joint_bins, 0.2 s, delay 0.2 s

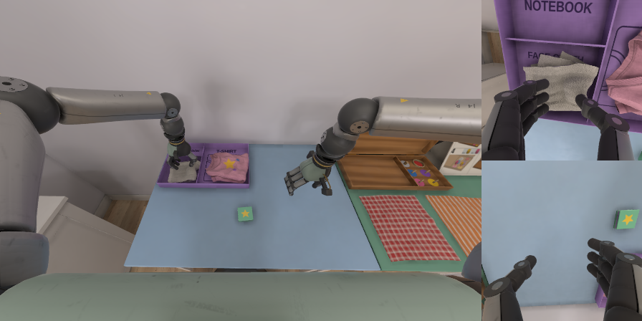R joints 109 53 -115 127 -71 4 65, 422 -229 929, 0 8 -100, -12 99 8, 82, tips 0 -51 145, 23 49 147, 0 49 147, -23 49 147. L joints 100 32 -123 86 -68 7 -127, 579 262 857, 0 10 -99, -1 -99 -10, 42, tips 0 31 145, 23 -28 146, 0 -28 146, -23 -28 146. Torso joints 732. Base. Head 0 52. Camera 131 -1 1451, 62 0 -79, 0 -100 0

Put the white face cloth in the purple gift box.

128 128 128 128 128 128 128 165 128 128 128 128 128 128 128 128 128 128 128 128 132 136 130 131 129 133 124 81 128 128 128 128 128 128 128 128 128 128 128 128 128 128 128 128 128 128
